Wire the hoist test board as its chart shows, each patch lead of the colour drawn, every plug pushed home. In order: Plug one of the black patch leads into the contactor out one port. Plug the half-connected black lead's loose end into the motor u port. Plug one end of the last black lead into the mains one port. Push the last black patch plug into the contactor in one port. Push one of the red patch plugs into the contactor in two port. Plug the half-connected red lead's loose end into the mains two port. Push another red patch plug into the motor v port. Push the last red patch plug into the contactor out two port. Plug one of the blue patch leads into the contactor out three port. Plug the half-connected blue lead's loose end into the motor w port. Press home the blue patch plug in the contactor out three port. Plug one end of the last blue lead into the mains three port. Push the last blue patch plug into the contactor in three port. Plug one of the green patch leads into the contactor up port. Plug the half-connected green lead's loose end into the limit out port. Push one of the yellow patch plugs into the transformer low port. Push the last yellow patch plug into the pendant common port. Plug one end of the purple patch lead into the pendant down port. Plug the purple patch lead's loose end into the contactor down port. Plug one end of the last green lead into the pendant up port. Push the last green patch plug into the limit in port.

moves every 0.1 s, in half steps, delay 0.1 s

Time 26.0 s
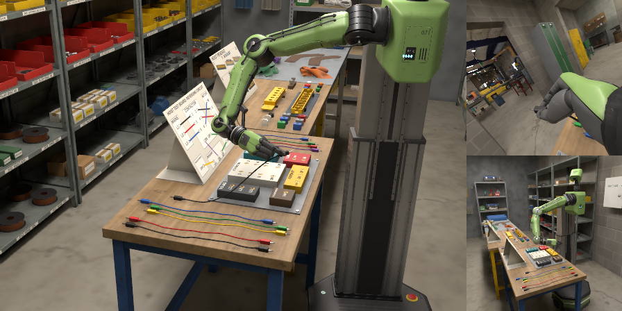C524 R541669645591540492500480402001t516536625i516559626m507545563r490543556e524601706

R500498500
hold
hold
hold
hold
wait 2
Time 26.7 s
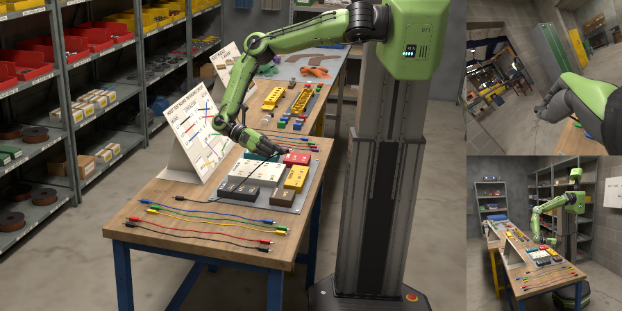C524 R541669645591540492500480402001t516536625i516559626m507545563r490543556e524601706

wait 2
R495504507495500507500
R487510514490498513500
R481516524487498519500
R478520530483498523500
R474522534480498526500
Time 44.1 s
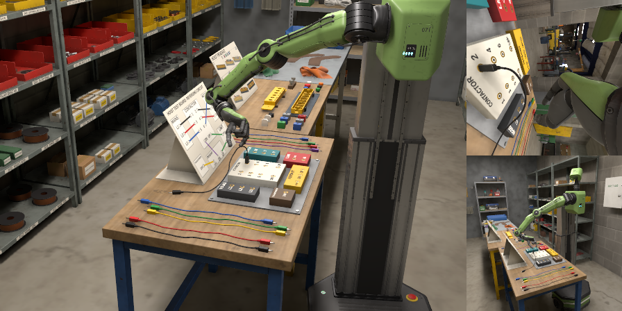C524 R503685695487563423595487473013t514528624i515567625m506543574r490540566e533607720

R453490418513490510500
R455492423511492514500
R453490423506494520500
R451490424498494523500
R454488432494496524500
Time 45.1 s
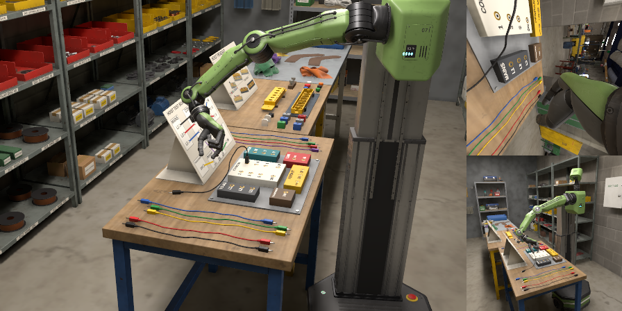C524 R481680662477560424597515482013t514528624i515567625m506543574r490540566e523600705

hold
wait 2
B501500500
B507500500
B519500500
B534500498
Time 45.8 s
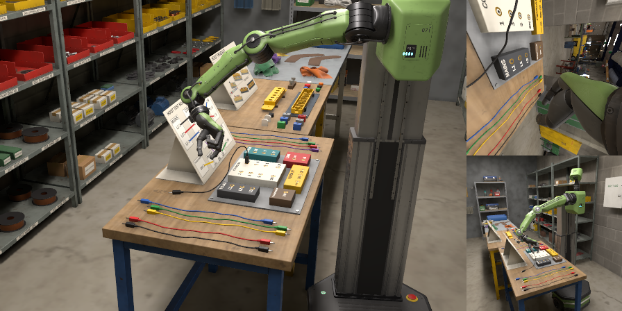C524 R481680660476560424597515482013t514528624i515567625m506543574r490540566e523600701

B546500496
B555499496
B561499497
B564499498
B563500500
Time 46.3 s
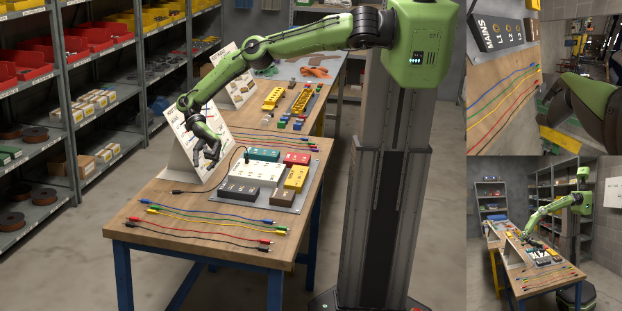C524 R479680633476560424597515481013t514528624i515567625m506543574r490540566e521600673

B558500500
B550500500
B539499500
B526500500
B512500501
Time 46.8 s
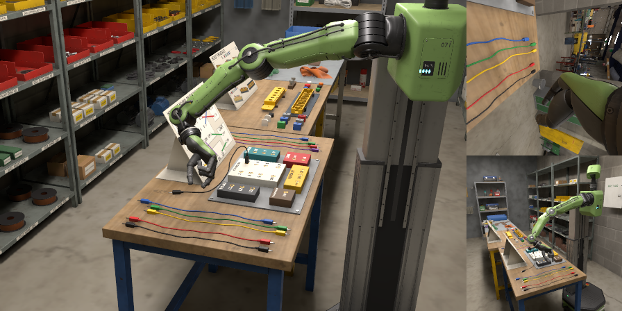C524 R477680606476561424597515481013t514528624i515567625m506543574r490540566e519600649

hold
hold
hold
hold
hold
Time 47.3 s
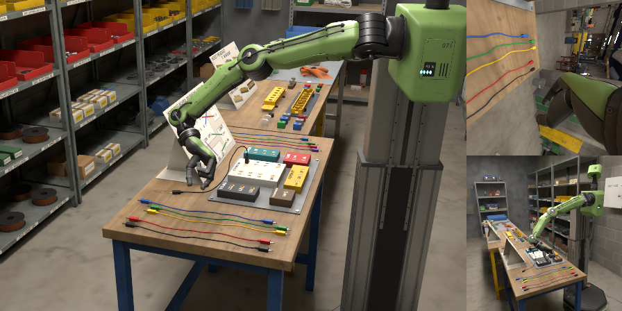C524 R477680606476560424597515481013t514528624i515567625m506543574r490540566e519600649

hold
hold
hold
R500504500
R501516498e500516500
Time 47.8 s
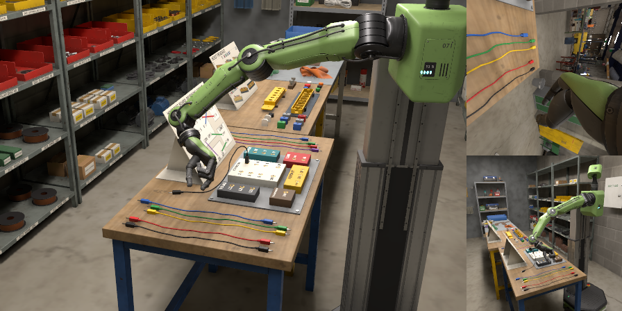C524 R477680605476560424597515481013t514528624i515567625m506543574r490540566e519600649

R500534500e500534500
R499546502e500546500
R497550501e500548500
R500544500e500546500
R501532498e498536499
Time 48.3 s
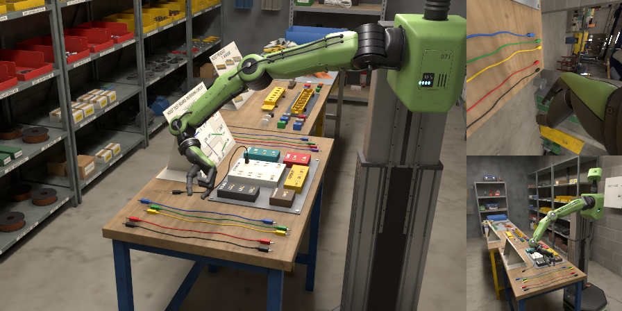C524 R477690605476560424597515481013t514528624i515567625m506543574r490540566e519610649

hold
hold
hold
R502500501
hold
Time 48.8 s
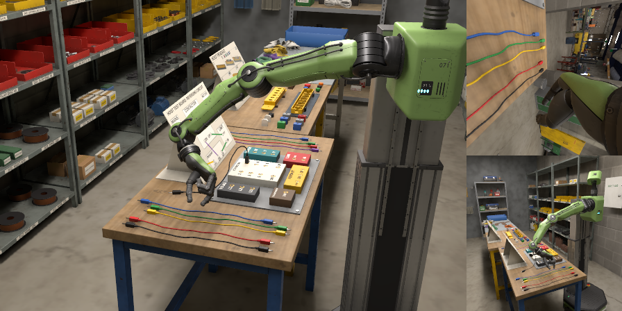C524 R477693605476560424597515481013t514528624i515567625m506543574r490540566e519612648

R500502500
R493506501503500508500
R485514504506498516500
R480520506507498523500
R474524508510498526500
R469526510511498529500
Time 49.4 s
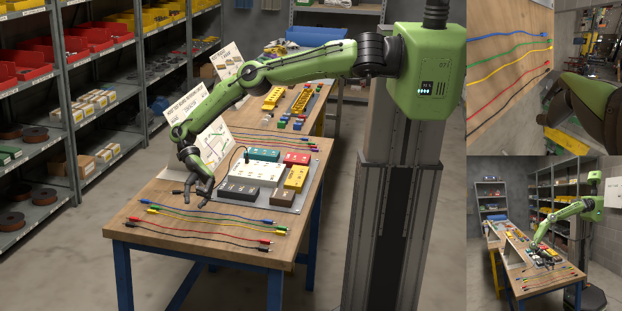C524 R474696606469560426595528483013t514528624i515567625m506543574r490540566e519611649

R468526512512498532500
R468524514513496534500
R469520515513494534500
R470520518514494532500
R470518518514494532500
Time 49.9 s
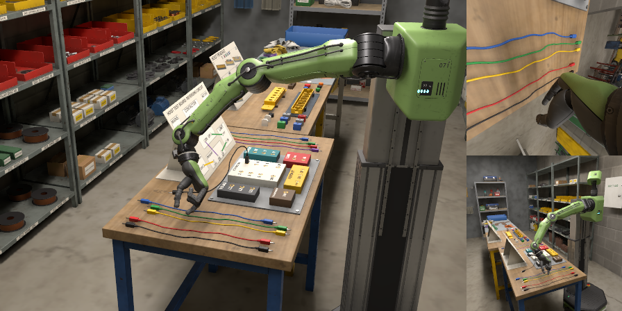C524 R465702610455557431583556491013t514528624i515567625m506543574r490540566e518609649

R469516517514492532500
R471512516516492533500
R473510517517492531500
R473508517515490531500
R473508517516490529500
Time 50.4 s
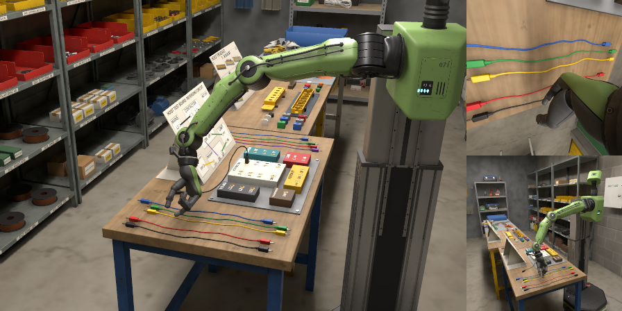C524 R457705614443551435563578506013t514528624i515567625m506543574r490540566e518607650

R473506517516490529500
R474502515516488529500
R476500514516488529500
R479500513517488527500
R479498513517488527500
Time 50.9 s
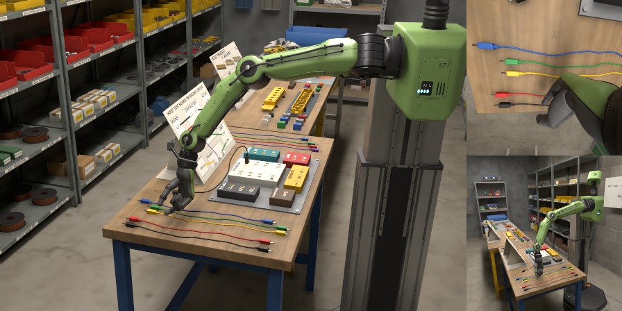C524 R450706618438544435539589523013t514528624i515567625m506543574r490540566e518607650

R479498508515486526500
R480498506515486526500
R483498510516488524500
R485500513517490525500
R489502519520492524500
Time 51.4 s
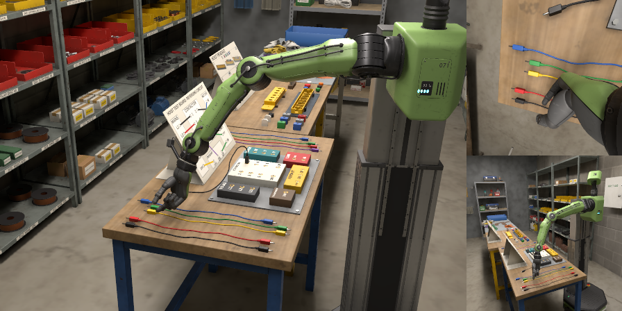C524 R444705621436539433514591539013t514528624i515567625m506543574r490540566e519609651

R492504523523494523500
R496504529523494523500
R499506532523496521500
R504506537526498520500
R506506540529500519500
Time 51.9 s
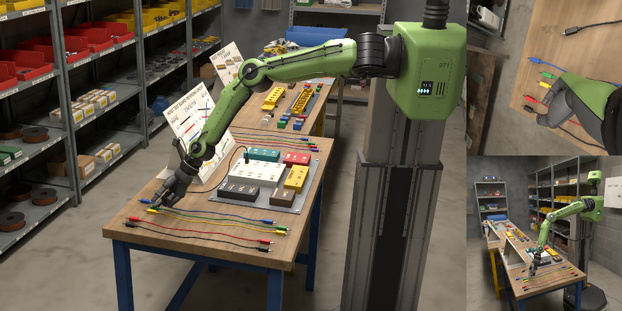C524 R443707628432538437493582557013t514528624i515567625m506543574r490540566e521611654

R510504542529500519500
R513502545530502517500
R518500547530502516500
R522498549532504516500
R524496550532504516500
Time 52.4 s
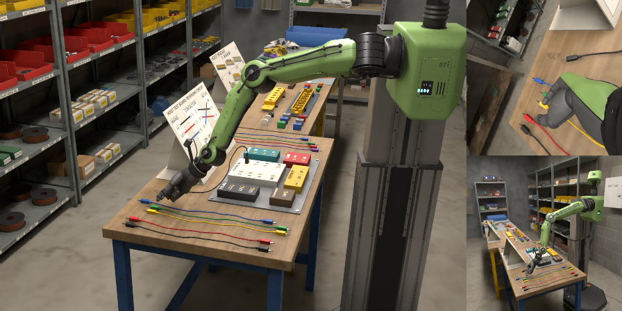C524 R446708640425542449482561577013t514528624i515567625m506543574r490540566e523613659

R526496551531506514500
R530494550532506512500
R533490549532506512500
R533488549533506510500
R534488548533506510500
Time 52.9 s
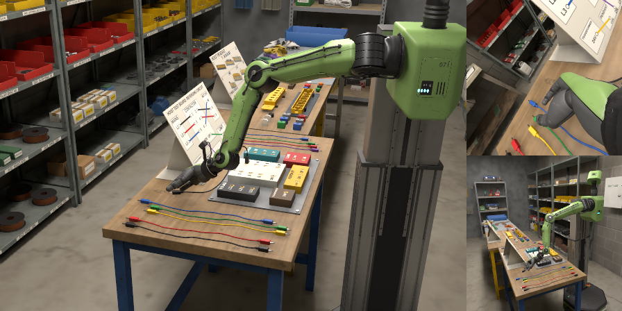C524 R453706654418545466480534592013t514528624i515567625m506543574r490540566e526614663

R536488547534506508500
R536488547533506506500
R537490545531506503500
R534494541529504500500
R529502539524502495500
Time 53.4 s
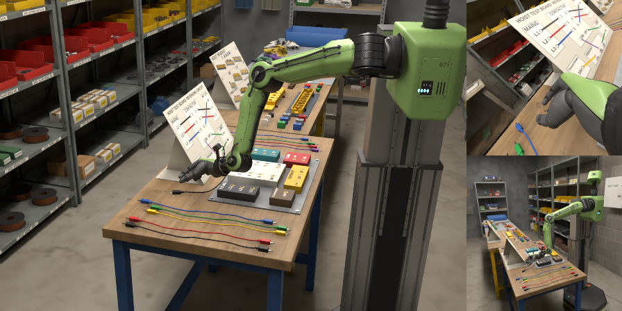C524 R462703667414549484484504599013t514528624i515567625m506543574r490540566e530616668

R522512534518502493500
R512520523511500490500
R505524513505498489500
R500522504500496491500
R497516501497496492500
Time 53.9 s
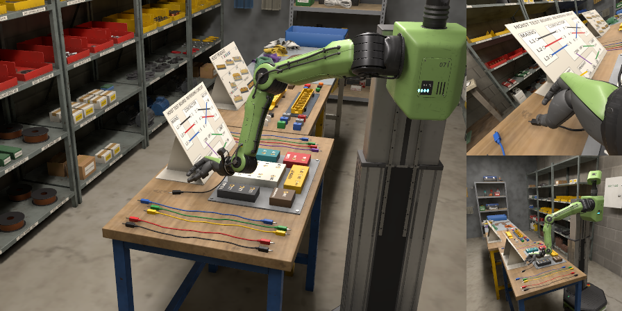C524 R466708674419558490484494598013t514528624i515567625m506543574r490540566e533618671

R498510499
hold
hold
hold
R497502501
R494504499
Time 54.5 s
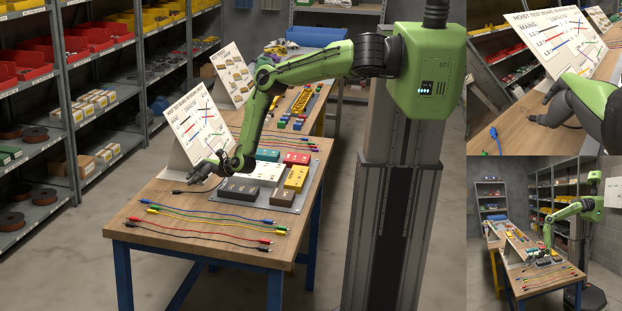C524 R466710674421560488482496598013t514528624i515567625m506543574r490540566e533619671

R492504499
R492504499497500501500
R492506499
R490506498
R490506498499500502500
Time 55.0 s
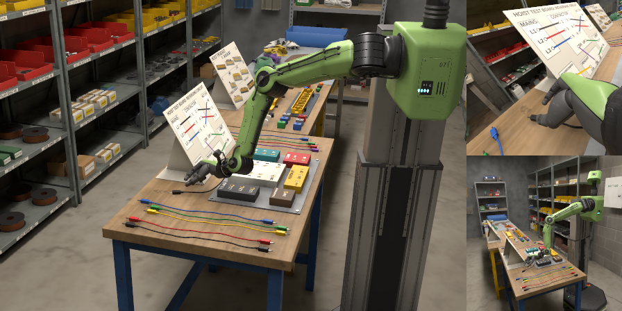C524 R464711674421560488483497598013t514528624i515567625m506543574r490540566e534621670

R489506500497502501500
R487508499
R487508499
R490508498
R490508498498500499500
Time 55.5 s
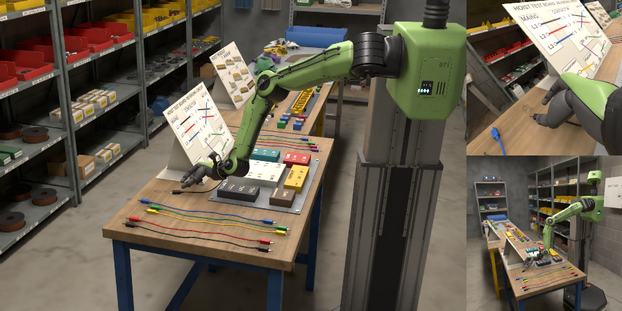C524 R460713673420559488484498599013t514528624i515567625m506543574r490540566e534624668

R489510500
R491510500
R493510501500502500500
R492510499
R492510499498500499500
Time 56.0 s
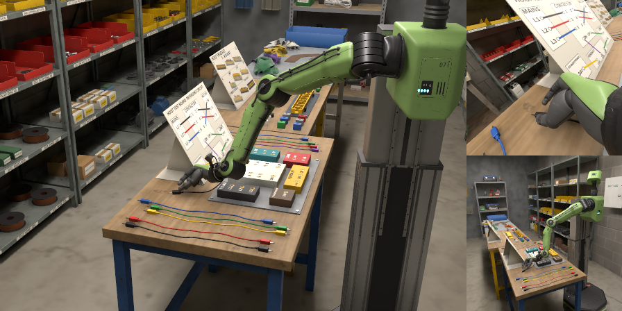C524 R458715673421560489485499599013t514528624i515567625m506543574r490540566e535628666

R494508499
R496508500501500498500
R498510499501500498500
R498508499
R498508499
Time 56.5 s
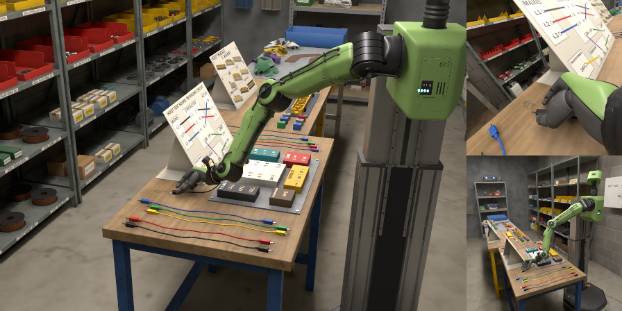C524 R456718673422561488485500599013t514528624i515567625m506543574r490540566e536630665

R498508499501500498500
R500506500
R500504500
R500504500
R500504500501498498500
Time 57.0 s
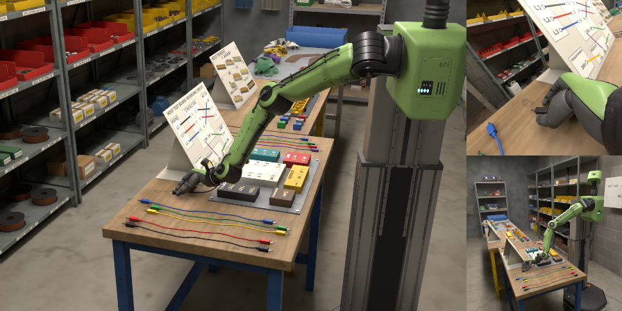C524 R456720673423562489485500599013t514528624i515567625m506543574r490540566e537632663

R500504500
hold
hold
R498504499t499503500i500495500
Rt499504500
Ri500494500
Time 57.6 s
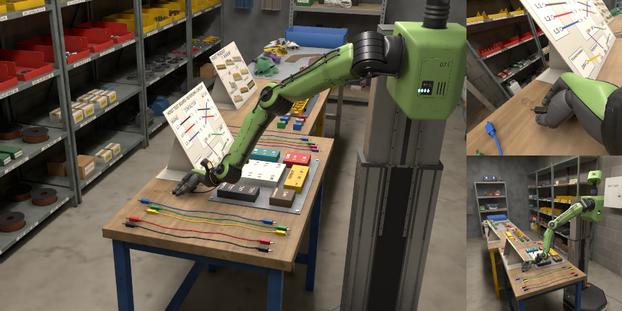C524 R456720673423563489485499599011t516528624i515565626m506543574r490540566e537633663

Rt499504500i500493500
Rt499504500i501493500
Rt499504500i501493499
Rt499505500i501492499
Rt499504499i501493498
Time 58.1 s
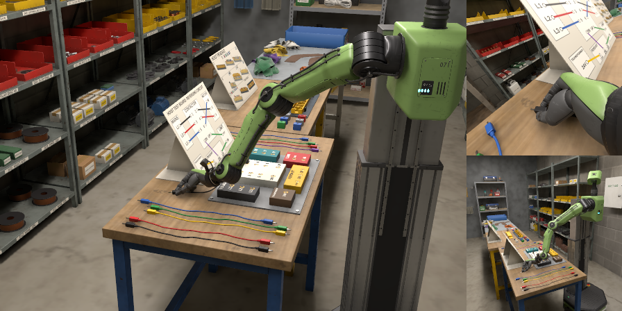C524 R456720673423563489485499599003t516533625i516558626m506544574r490540566e537633663

Rt499512496i502485495m500500498r500500497
Rt501520492i504478490m500500497
Rt501523491i504477490m500500497r500500497
R501500498t501524491i504476490m500500497r500500497
R501498498m500500497
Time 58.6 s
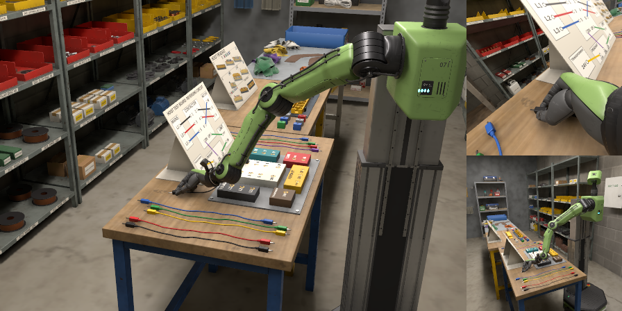C524 R456720673423563489485499599001t517534624i516556626m506544571r490540563e537633663

R498496499499500502500t501523491i504476489m500500497r500500497
R500492500t501516495i502482493m500500497r500501497
R502490501498500504500t501510497i500488495m500500497
R502488501t502510497m500500497r500501497
R502488501500500504500t503511497m500500497
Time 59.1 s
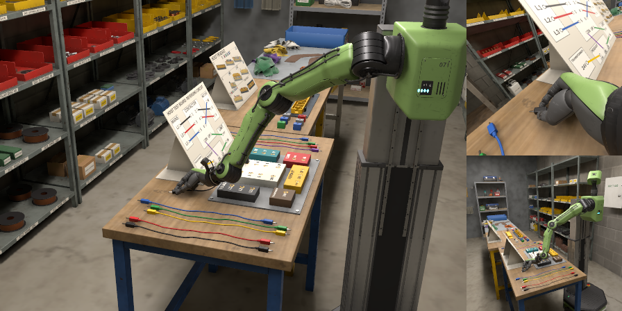C524 R456719673422562488485500599001t515534624i517556626m506544566r490541559e536631664

R502486501m500500497r500501498
R504486500500500504500
R504486500i502489496m500501498r500501499
R504486500500500504500
R504484500
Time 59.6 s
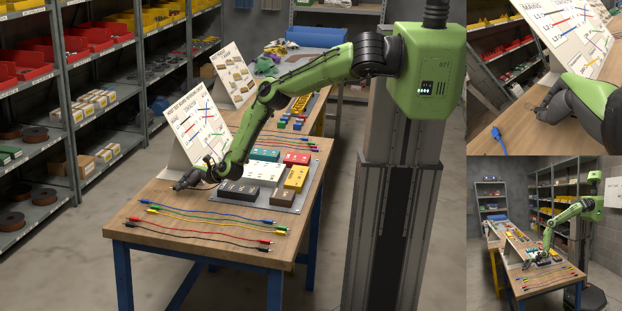C524 R457715673420559488485499599002t516533625i516556626m506545563r490542556e535627666

R507484499500500504500
R506484501502500505500
R508484501
R508484501502500505500
R510484502502502505500
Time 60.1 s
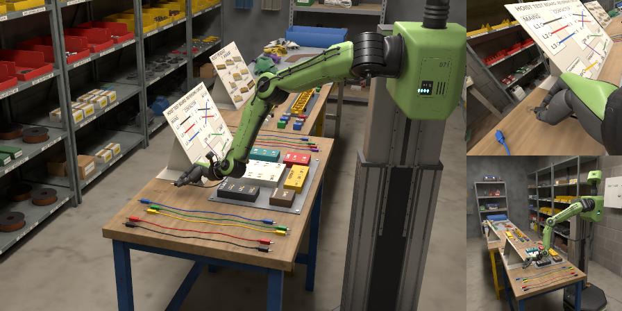C524 R458711673418557489485498599003t516533625i516556626m506545563r490542556e534623668

R511484500502500505500
R511482500502500505500
R511482500502500505500
R511484500502502505500
R509486500502502505500
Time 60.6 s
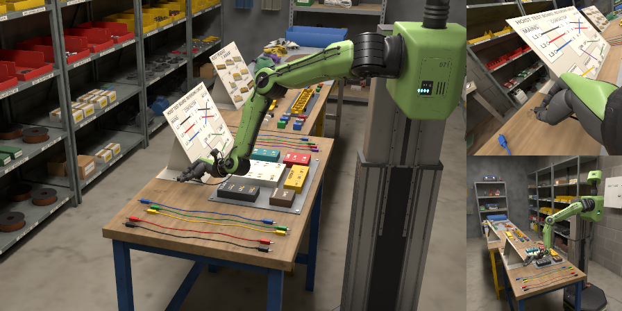C524 R461706674416553491486495599003t516533625i516556626m506545563r490542556e532620669

R506488501
R504492500501500503500
hold
hold
R500500500
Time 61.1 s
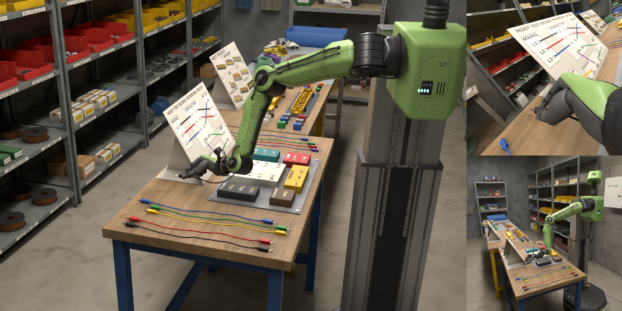C524 R462704674414551492487494599003t516533625i516556626m506545563r490542556e532619669

hold
R503500499
R509502489
R517506477499498497500
R526510466497498497500
R533512460495498496500
R541512452496496494500
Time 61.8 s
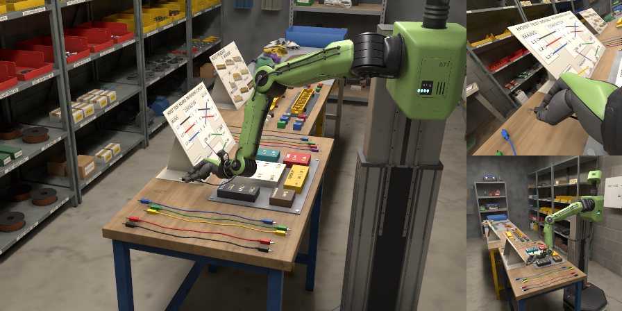C524 R467706667416553490486496599003t516533625i516556626m506545563r490542556e532620669

R545510448496496494500t502513496i502490497r500501500
R548508447496496494500
R547506448496496494500
R547502448496496494500
R547500448495496496500t501511497i501488496
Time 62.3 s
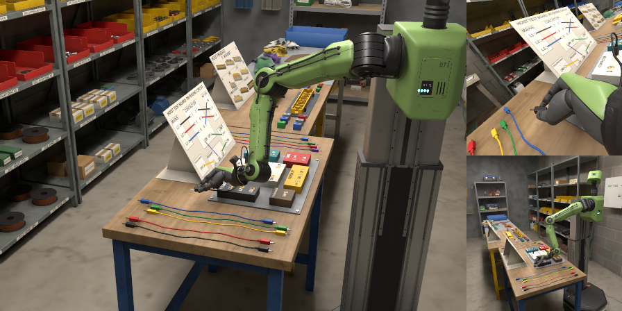C524 R479708653420558486483500599002t517534624i517557626m506545562r490543556e533621669

R548498451493496495500
R548494451493496495500
R547490453495496496500
R547490453496496494500
R546488455496496494500
